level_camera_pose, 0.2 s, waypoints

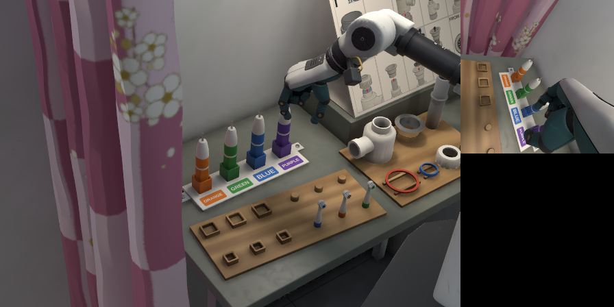R 173 932 1178, 0 100 0, -98 0 21, 23, tips 15 20 124, 15 73 125, 7 43 74, -10 40 66, -22 39 59. Base. Camera 1930, 2 66 75, 100 -4 0
R543733544500600500402500521023t500500500i500500500m500500500r500500500l500500500 B500500500

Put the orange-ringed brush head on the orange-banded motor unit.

R543733544500600500402500521027t500495501i501506501m500501506
